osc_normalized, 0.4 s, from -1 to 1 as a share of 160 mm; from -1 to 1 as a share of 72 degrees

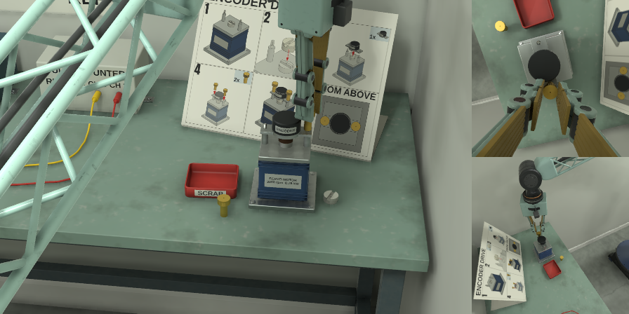R 1071 -288 199, 0 0 -100, 92 -38 0, 22. Base. Camera -159 -307 909, 82 10 -56, 12 -99 0

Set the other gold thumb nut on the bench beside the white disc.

[-0.002, 0.000, 0.001, 0.000, 0.000, 0.495, 1.00, 0.000, 0.000, 0.000]
